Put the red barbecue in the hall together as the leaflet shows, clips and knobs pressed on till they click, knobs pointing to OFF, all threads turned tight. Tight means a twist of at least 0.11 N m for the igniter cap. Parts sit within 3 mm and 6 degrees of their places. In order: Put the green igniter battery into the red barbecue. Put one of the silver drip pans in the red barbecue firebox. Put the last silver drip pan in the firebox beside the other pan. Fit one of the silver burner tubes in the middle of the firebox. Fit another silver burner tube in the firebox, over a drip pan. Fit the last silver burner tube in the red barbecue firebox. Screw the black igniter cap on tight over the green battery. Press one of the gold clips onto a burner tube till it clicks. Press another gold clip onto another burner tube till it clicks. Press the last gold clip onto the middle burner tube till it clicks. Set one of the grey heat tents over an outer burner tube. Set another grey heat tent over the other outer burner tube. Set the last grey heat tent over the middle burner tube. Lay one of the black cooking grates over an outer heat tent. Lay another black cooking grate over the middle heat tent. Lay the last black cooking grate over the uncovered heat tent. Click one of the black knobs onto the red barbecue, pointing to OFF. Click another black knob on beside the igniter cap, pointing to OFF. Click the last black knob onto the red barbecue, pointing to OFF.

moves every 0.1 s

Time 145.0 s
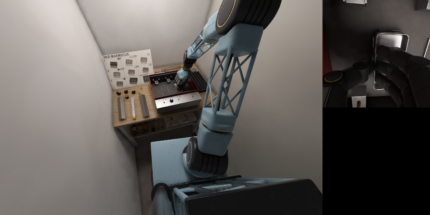C558 R543679427490600498404490476000t500487674i530508677m500508677r470507677e557526349

R500506500
R501505500
R500505500
R499506500
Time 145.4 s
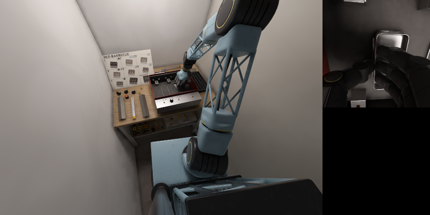C557 R543681427490599498404490476000t500487674i530508676m500508677r470507677e558528350

R500500500
hold
hold
hold
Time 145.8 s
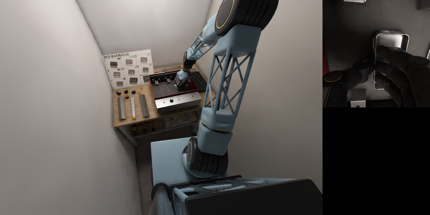C557 R543681427490599498403490476000t500487674i530508676m500507677r470508677e558528350

hold
hold
R500499500
R500496500
R500492500t500520490r500488494
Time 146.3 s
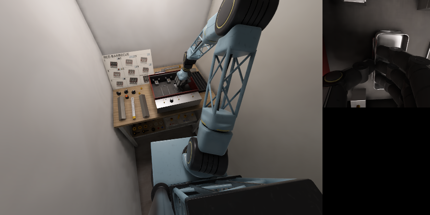C558 R543680427490599498404490476000t500487674i530508676m500508677r470508677e558527349

R500493500
hold
hold
hold
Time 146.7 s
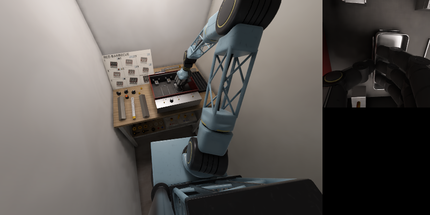C558 R543679427490599498404490476000t500487674i530508676m500507677r470507677e558527349

R499500500500499501500
R499502501
R500504501
R500505500
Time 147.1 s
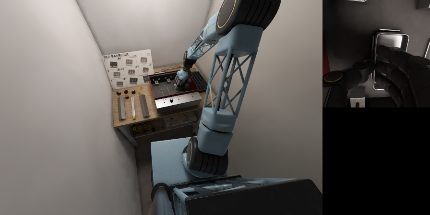C558 R542680427489599498404489475000t500487674i530508676m500507677r470507677e558527349

R500505499
R500506499
R500506500
R500505500
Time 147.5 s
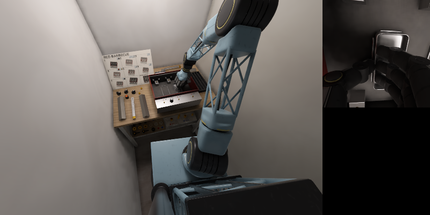C558 R542682427489599498404489475000t500487674i530508676m500507677r470507676e559528350

R500504500
R500500500
hold
hold
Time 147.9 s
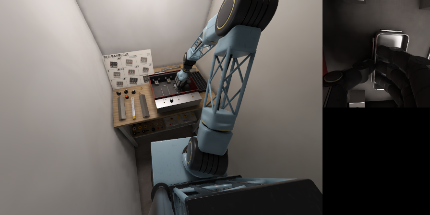C558 R542682427489599498404489475000t500487674i530508676m500507677r470507676e559528351

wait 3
Rt500514494i500492497m500492497r500492497
Rt500504498i500498499m500498499r500498499
Rt500499500i500501500m500501500r500501500
hold
Ri500501500m500501500r500501500
Rt500499500
Rt500497500i500503500m500503500r500503500
Rt500491500i500509500m500510500r500510500
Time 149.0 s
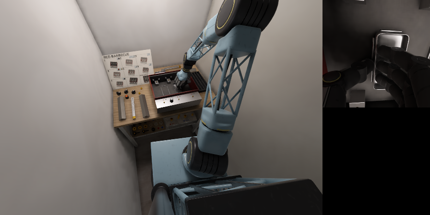C557 R542682427489599498404489475002t500484675i530510677m500510677r470510677e559528351

Rt500486501i500513501m500514501r500514501
Rt500485501i500514501m500515501r500515501
Rt500482501i500514501m500513501r500514501
Rt500480500i500513500m500512500r500513500
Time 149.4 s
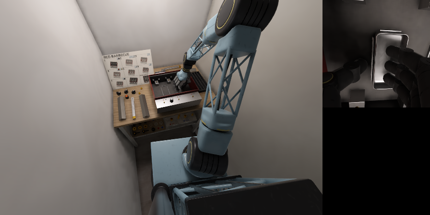C557 R542682427489599498404489475036t500469675i530528678m500528678r470528678e559528351

Rt500477500i500512500m500512500r500512500
Rt500476499i500512500m500512500r500512500
Rt500479499i500509500m500509500
Rr500506500
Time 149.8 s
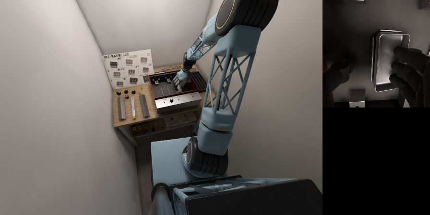C557 R542682427490599498404490475070t500447674i530541678m500540678r470540678e558528350

R500500500t500491500m500503500r500505500
R500492500t500496501
R500481500t500500501
R499465501500498500500t500510501
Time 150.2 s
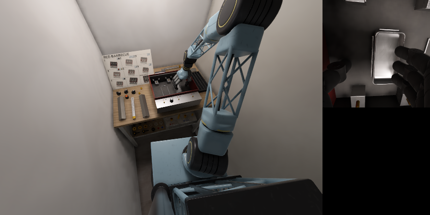C558 R542677427489599498404489475077t500442675i530542678m500542678r470543678e558527348

R496454505501495500500t500513501r500500501
R488448514501490500500t500512501r500499500
R479449523501484500500
R470458533502476499500
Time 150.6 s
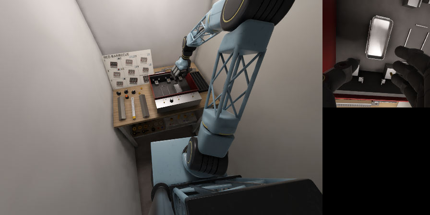C557 R536656434490599498410490458064t500454676i530542678m500542678r470543678e557521341

R463470540503469498500
R458483546503463498500
R456491548503459498500
R456497548503457498500
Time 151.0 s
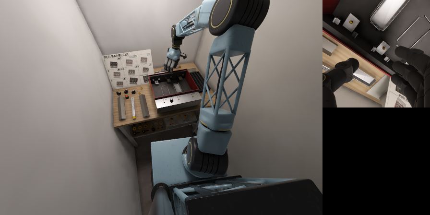C558 R520649452494600498444495417064t500455676i530542678m500542678r470543678e554528351

R455500548504456498500
R455501549504458498500e479540538
R455503548503460498500
R456508546502465498500
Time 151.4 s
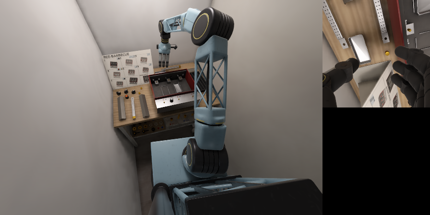C557 R502649472498600499499499400064t500455676i530542678m500542678r470543678e546545367

R460517543502471498500
R472535531502481499500
R483551518502489499500
R494558507
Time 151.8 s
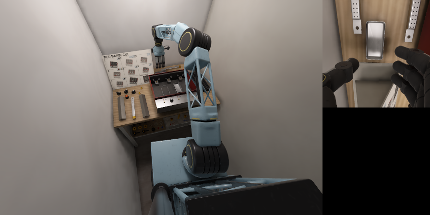C557 R492664483500600499524499403064t500455676i530542678m500542678r470543678e537565380

R498556503
R500545500
R500532499
R500517499
